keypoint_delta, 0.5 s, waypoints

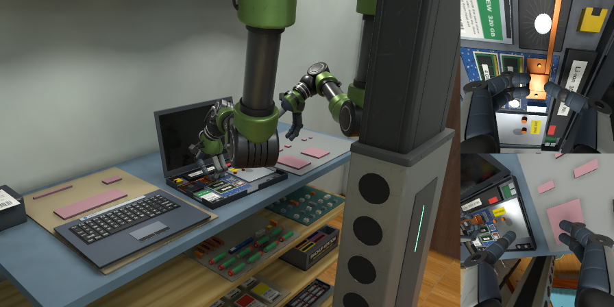R 186 471 1428, -31 95 -6, 80 30 52, 70, tips 0 -44 146, 12 43 147, -12 43 147. L -56 572 1273, -1 100 -2, -68 1 73, 19, tips 0 18 129, 12 -17 131, -12 -17 131. Base. Camera 1441, 1 36 93, 100 -2 0

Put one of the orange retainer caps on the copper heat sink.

R500500500497499498504501502t500500500i500500500m500500500 L500503500497500504503500497t500501500i500499500m500499500 B500500500
